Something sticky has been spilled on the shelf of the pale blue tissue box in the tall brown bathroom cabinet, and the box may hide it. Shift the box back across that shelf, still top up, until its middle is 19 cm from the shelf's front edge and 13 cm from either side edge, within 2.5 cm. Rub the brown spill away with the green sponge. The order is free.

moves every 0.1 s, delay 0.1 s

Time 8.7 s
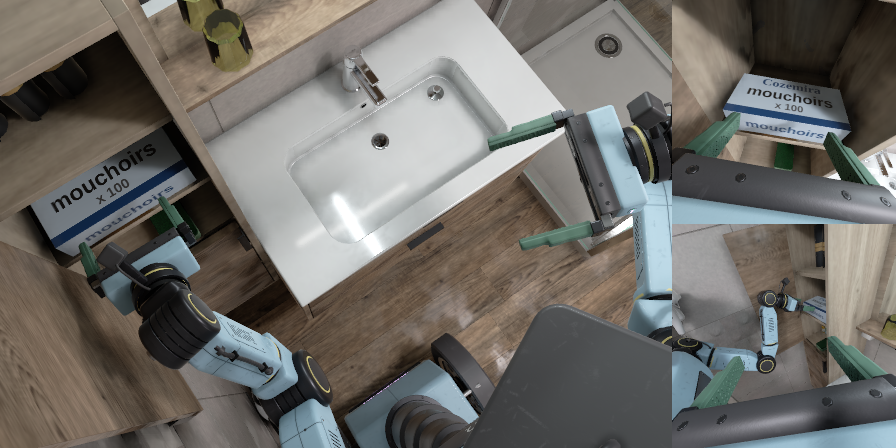C576 R547658302407529478478501597110e620712331 L425706303450552569582505556110e485742246

L501527501499501494500e502513490
L500514500
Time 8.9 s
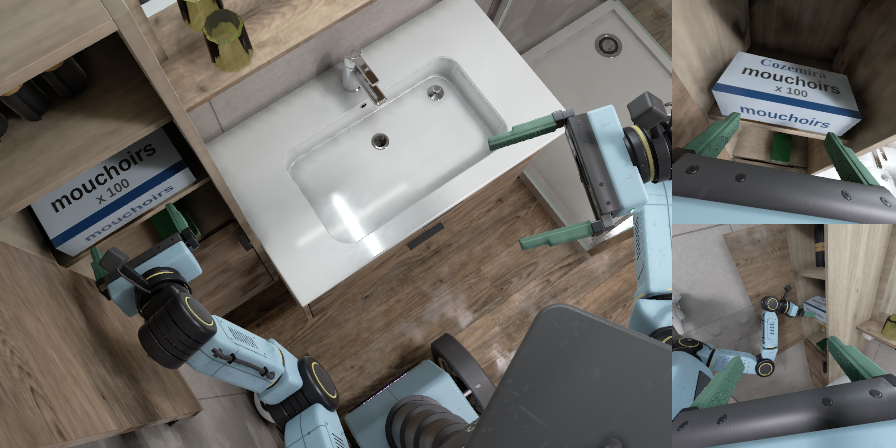C576 R547658302407529478478501598110e620712331 L426712303453555569583501556110e486745243

L499505499500500499500
hold
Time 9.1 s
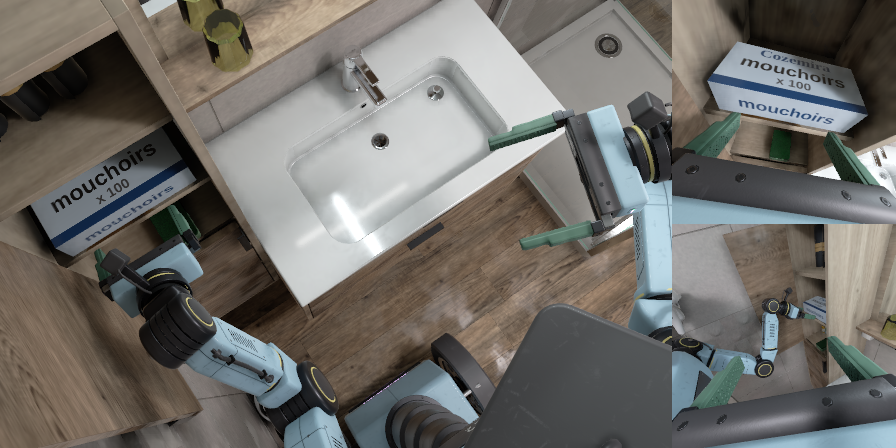C576 R547658302407529478478501598110e620712331 L425713303453555569583500556110e486746243

hold
hold
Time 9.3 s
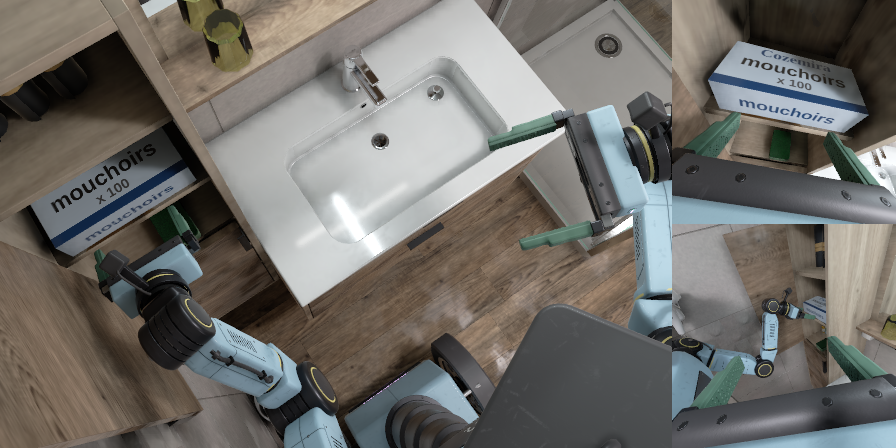C576 R547658302407529478478501598110e620712331 L426713303453555569583500556110e486746243

hold
hold
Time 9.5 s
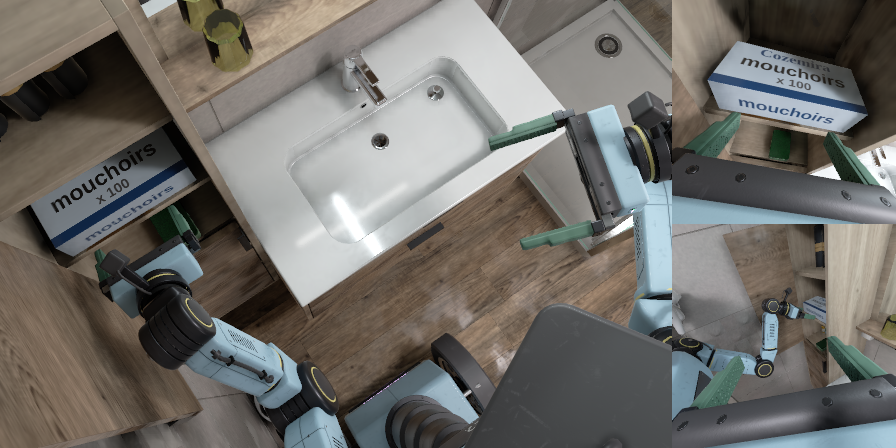C576 R547658302407529478478501598110e620712331 L426713303453555569583500556110e486746243

L500499501
hold
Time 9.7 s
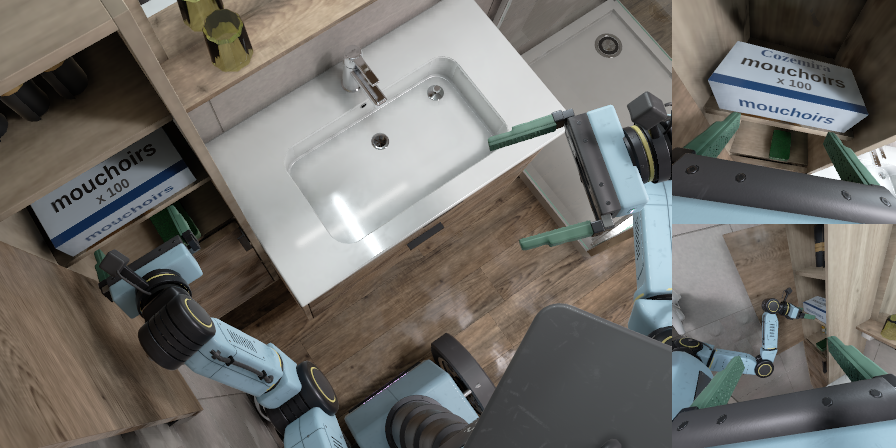C576 R547658302407529479478501598110e620712331 L425713303453555569583500556110e485745243

L500500500
hold
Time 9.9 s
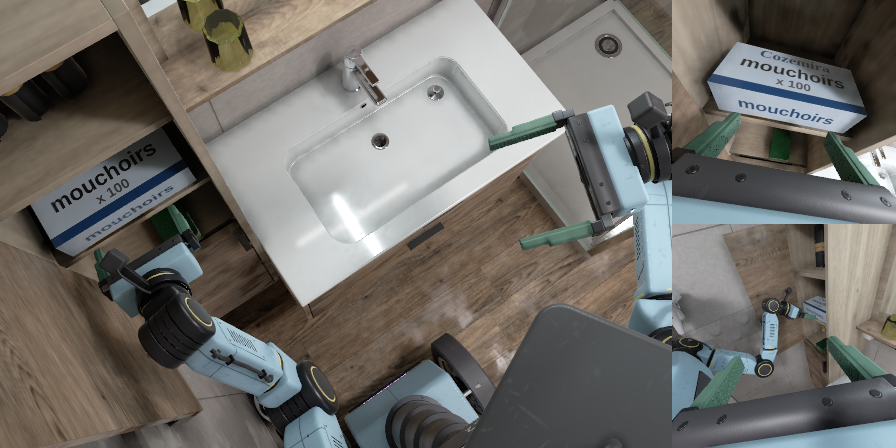C576 R547658302407529478478501598110e620712331 L426713303453555569583500556110e485745243

hold
L496503508
